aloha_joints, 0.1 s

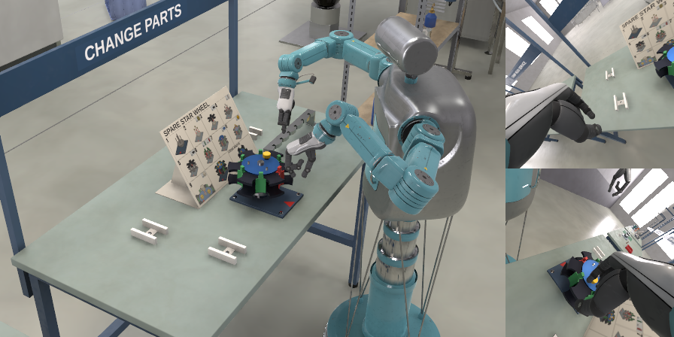R joints 93 66 -88 116 107 -57 -29, 413 -202 220, 0 0 -100, 27 96 0, 24, tips 15 19 124, 16 74 125, 7 43 74. L joints 114 76 -81 132 82 -87 56, 402 299 347, 0 0 -100, -100 0 0, 6, tips 15 -32 124, 16 -62 125, 6 -44 74. Torso joints 372. Base. Camera 541 1841 1348, -1 -84 -54, -100 0 1
[1.984, 1.330, -1.407, 2.298, 1.424, -1.518, 0.969, 0.06, 0.015, -0.032, 0.124, 0.016, -0.062, 0.125, 0.006, -0.044, 0.074, 1.629, 1.147, -1.535, 2.026, 1.863, -1.001, -0.502, 0.26, 0.015, 0.019, 0.124, 0.016, 0.074, 0.125, 0.007, 0.043, 0.074, 0.372, 0.000, 0.000, 0.000]

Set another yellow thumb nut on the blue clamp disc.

[1.984, 1.329, -1.407, 2.298, 1.423, -1.519, 0.970, 0.06, 0.015, -0.032, 0.124, 0.016, -0.062, 0.125, 0.006, -0.044, 0.073, 1.576, 1.178, -1.547, 1.956, 2.038, -1.114, -0.944, 0.26, 0.015, 0.019, 0.124, 0.016, 0.074, 0.125, 0.007, 0.043, 0.075, 0.372, 0.000, 0.000, 0.000]
